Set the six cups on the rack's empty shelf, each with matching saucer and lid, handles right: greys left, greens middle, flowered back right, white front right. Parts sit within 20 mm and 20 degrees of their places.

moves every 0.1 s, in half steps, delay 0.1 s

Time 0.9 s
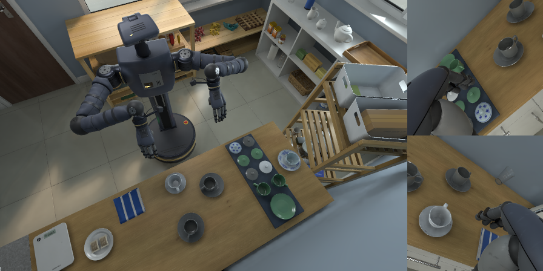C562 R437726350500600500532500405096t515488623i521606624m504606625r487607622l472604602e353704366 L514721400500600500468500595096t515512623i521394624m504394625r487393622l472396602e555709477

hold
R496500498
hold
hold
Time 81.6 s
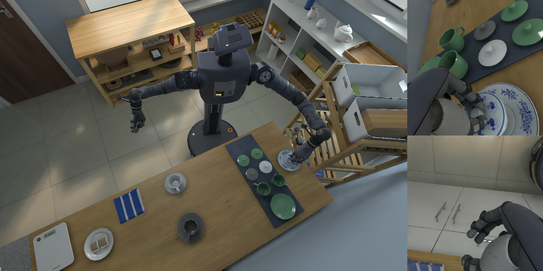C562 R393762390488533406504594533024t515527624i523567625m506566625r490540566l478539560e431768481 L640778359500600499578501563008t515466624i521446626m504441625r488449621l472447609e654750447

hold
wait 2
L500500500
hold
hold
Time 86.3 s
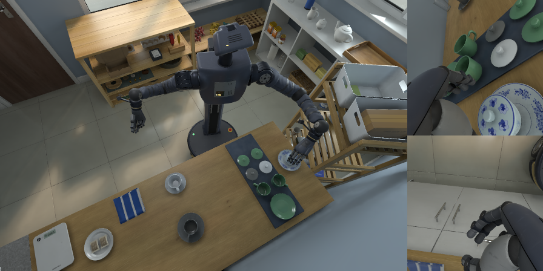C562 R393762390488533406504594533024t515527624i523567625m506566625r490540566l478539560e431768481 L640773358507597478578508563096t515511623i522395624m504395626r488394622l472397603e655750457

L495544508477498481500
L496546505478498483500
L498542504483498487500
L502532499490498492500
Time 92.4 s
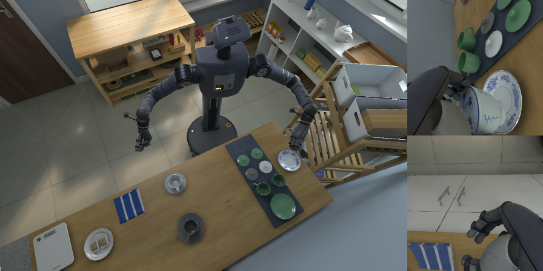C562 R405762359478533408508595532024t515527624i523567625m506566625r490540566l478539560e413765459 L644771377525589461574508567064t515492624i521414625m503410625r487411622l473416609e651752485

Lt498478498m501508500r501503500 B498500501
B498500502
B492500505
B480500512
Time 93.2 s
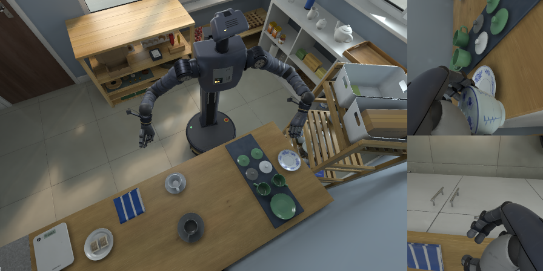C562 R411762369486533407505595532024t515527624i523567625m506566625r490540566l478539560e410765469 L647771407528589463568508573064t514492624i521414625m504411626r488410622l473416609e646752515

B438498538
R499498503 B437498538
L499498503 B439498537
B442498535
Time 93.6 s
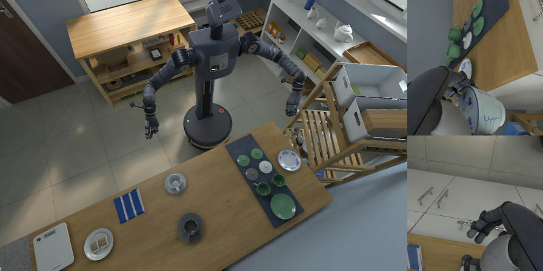C562 R417762382496533406502595532024t515527624i523567625m506566625r490540566l478539560e407765480 L648771444532589466560508579064t514492624i521414625m504411626r488410622l473416609e637752546

B447498531
Lt502477498i498511499 B456499526
B466499520
B477499513
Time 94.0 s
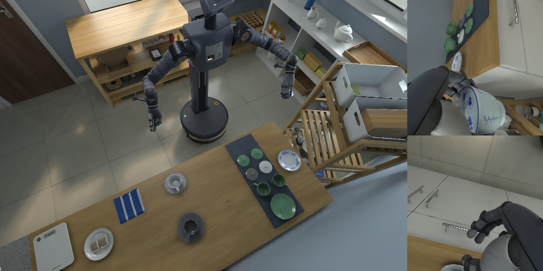C562 R421762395504532405499595532024t515527624i523567625m506566625r490540566l478539560e402765491 L646771477535588469553509584064t515492624i521414625m504411626r488410622l473416609e624752580

R500504496 L500502493 B489500506
B498500503
B502500510
B504500521
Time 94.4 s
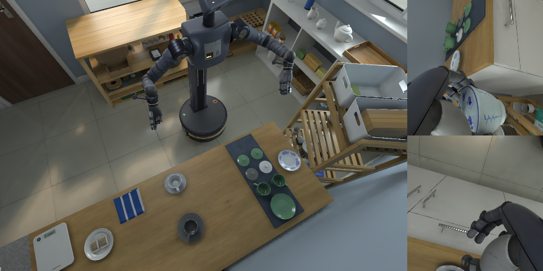C562 R423762396506533406498595532024t515527624i523567625m506566625r490540566l478539560e400765494 L645771484536589470551508586064t516491624i520414625m504411626r488410622l473416609e620752589

R503498501 L502498503t499478498i499513500 B505500531
B505500539
B506500546
B508500554
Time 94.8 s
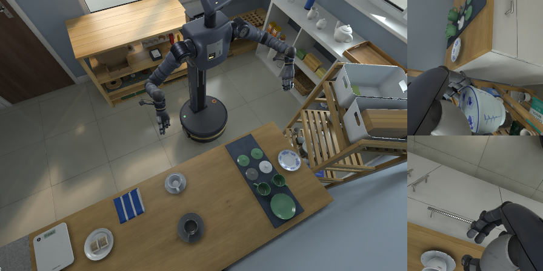C562 R440762387516533407495595532024t515527624i523567625m506566625r490540566l478539560e406765484 L652771497538589474542508590064t516492624i520414625m504411626r488410622l473416609e617752597

R502500499 B510500560
L501500502 B510500566
B510500571
B511500575
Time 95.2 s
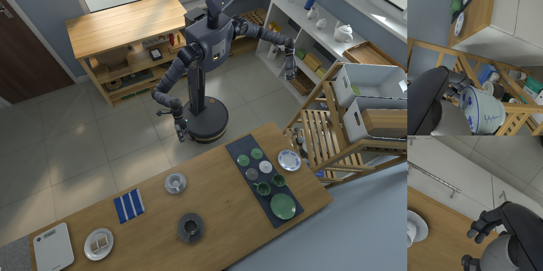C562 R474762375533533412489595531024t515527624i523567625m506566625r490540566l478539560e421765464 L661771523543589482524508597064t516492624i520414625m504411626r488410622l473416609e608752615

B512501578
R502500499 B512501580
B512501581
B512501580
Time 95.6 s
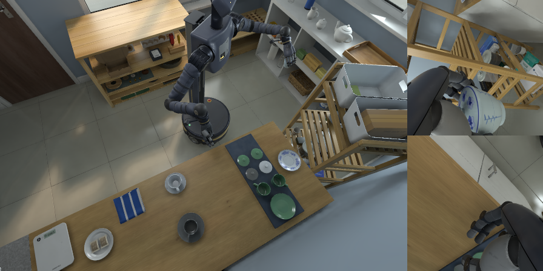C562 R519762369553533422482595527024t515527624i523567625m506566625r490540566l478539560e446765444 L665771558546589492500508600064t516492624i520414625m504411626r488410622l473416609e592752634

Lt498478498 B512501578
L498498501 B512501575
B511500571
B510500566
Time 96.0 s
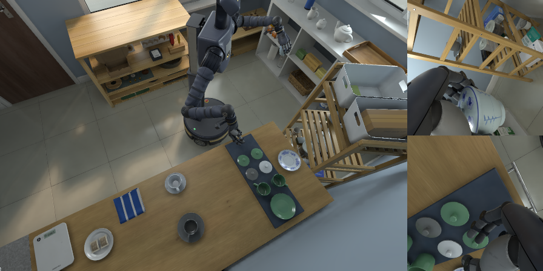C562 R563762375570533437476595522024t515527624i523567625m506566625r490540566l478539560e475765430 L661771593546589503477508597064t515492624i520414625m504411626r488410622l473416609e572752650

R497500499 B509500560
B508500554
R497500499 B507500546
R497500499 L499498498 B506500537
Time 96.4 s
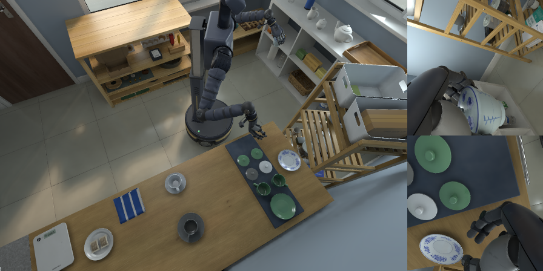C562 R597762387581533452472595517024t515527624i523567625m506566625r490540566l478539560e504765423 L651771620545589512459508591064t514492624i520414625m504411626r488410622l473416609e550752659

L501498497 B504500528
B503500519
R496500498 L499498498 B502500510
R496500498
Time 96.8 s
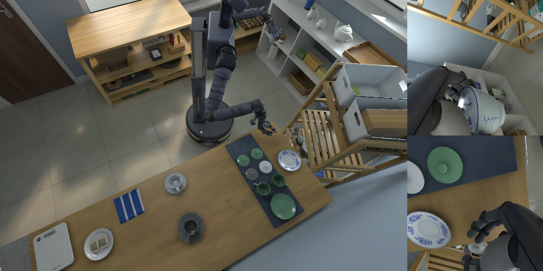C562 R607762392584533457471595515024t515527624i523567625m506566625r490540566l478539560e512765423 L647771628544589515453508588064t514492624i520414625m504411626r488410622l473416609e544752661

L501498497
Lt501477498i500512499m500507499
hold
hold
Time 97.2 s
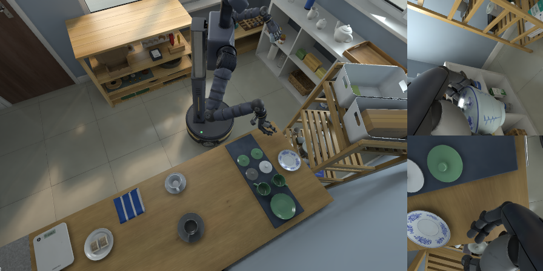C562 R607762392584533457471595515024t515527624i523567625m506566625r490540566l478539560e512765423 L647771628544589515453508588064t515492624i521414625m504411626r488410622l473416609e544752661

R507504484503498508500
R514510465507496515500
R525514445509492523500
R532514433512490530500
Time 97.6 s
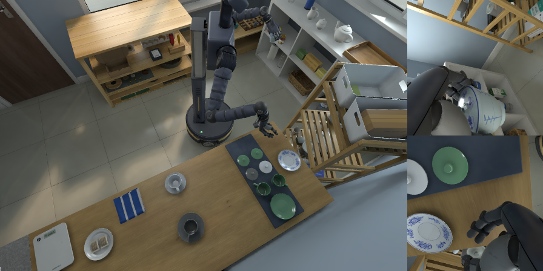C562 R609764387582540460463591517024t515527624i523567625m506566625r490540566l478539560e515763419 L647771628544589515453508588064t515492624i521414625m504411626r488410622l473416609e544752661

R534510430513490532500
R530512434513492532500
R522526449514492534500
R516542462514490534500
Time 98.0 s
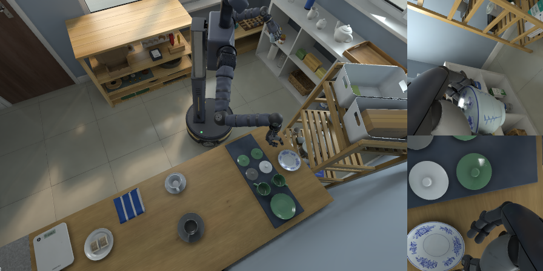C562 R616768373572563471441578522024t515527624i523567625m506566625r490540566l478539560e527747406 L647771628544589515453508588064t515492624i521414625m504411626r488410622l473416609e544752661

R515552467513490532500e557456481
R513554468512492530500e567476494
R510544475509494525500
R508532483506494517500
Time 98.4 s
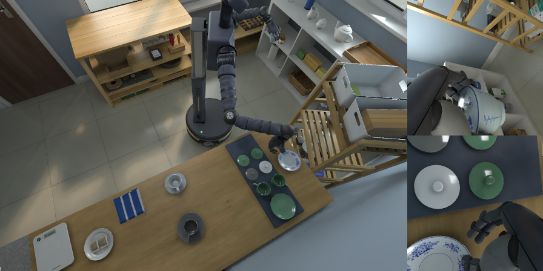C562 R619780366556581482423559524024t515527624i523567625m506566625r490540566l478539560e540736401 L647771628544589515453508588064t515492624i521414625m504411626r488410622l473416609e544752661

R505518492504496510500
hold
hold
R501500502 L498498501
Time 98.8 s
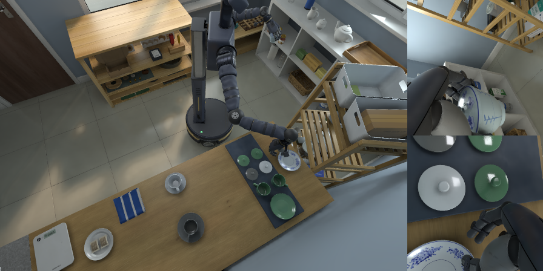C562 R619783364551585486419553524024t515527624i523567625m506566625r490540566l478539560e547737402 L647771628544589515453508588064t515492624i521414625m504411626r488410622l473416609e544752661

R503502501
R506512501
R509526499
R516538495
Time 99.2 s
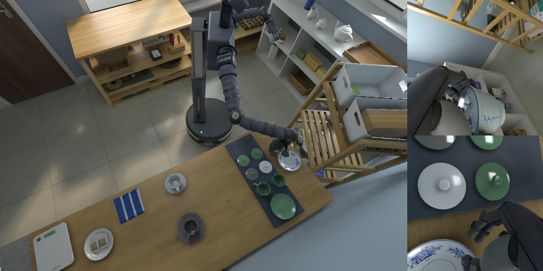C562 R620785364551585485419553524024t515527624i523567625m506566625r490540566l478539560e548737403 L647771628544589515453508588064t515492624i521414625m504411626r488410622l473416609e544752661

R522546494498500501500
R525536494
R522520494 L502500499
R516506495
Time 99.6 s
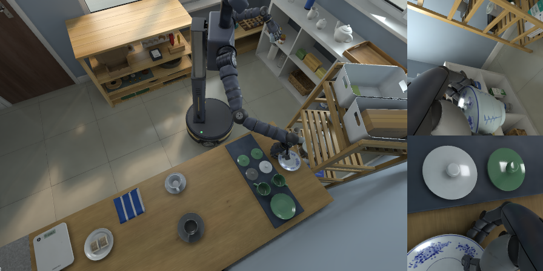C562 R625793363551585485418553523024t515527624i523567625m506566625r490540566l478539560e554740406 L647771628544589515453508588064t515492624i521414625m504411626r488410622l473416609e544752661

R512502497
hold
L499498498
hold
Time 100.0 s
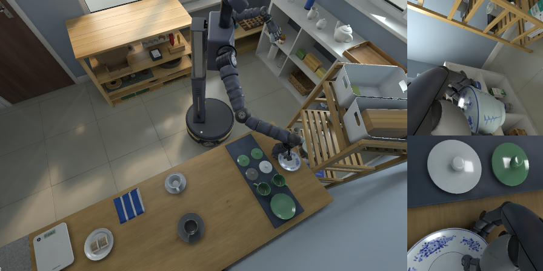C562 R627794362551585485418553523024t515527624i523566625m506566625r490540566l478539560e558740407 L647771628544589515453508588064t515492624i521414625m504411626r488410622l473416609e544752661

Ri501500501
Rt500502500i501498501m500497500
Rt500504500i500496500m500496500
Rt500504500i500495500m500495500
Rt500504500i500494500m500495500
R500498500t500504500i500495500m500495500
